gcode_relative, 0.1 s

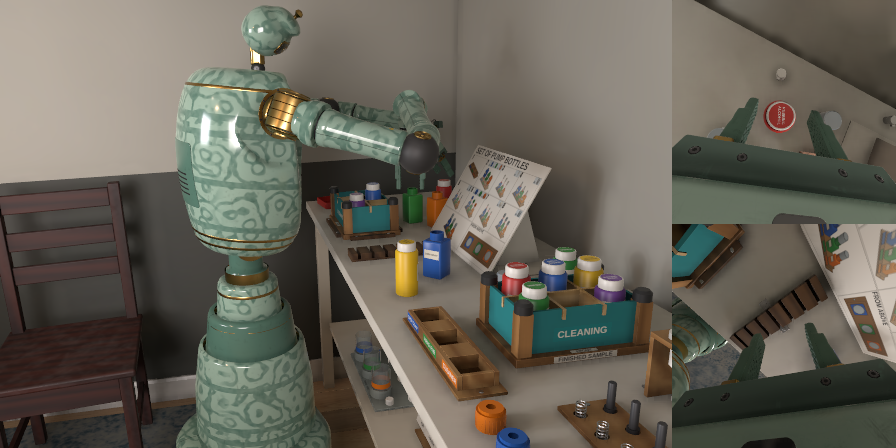R 430 -221 991, 0 0 -100, 79 -61 0, 52. L 723 36 956, 58 0 -82, -1 -100 0, 64. Base. Camera -415 -1559 1325, 40 88 -27, 90 -43 -4

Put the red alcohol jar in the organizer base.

T2 G91 G1 X0.4 Y0.0 Z-8.2 A0.0 B-0.2 C-0.2 S63.8
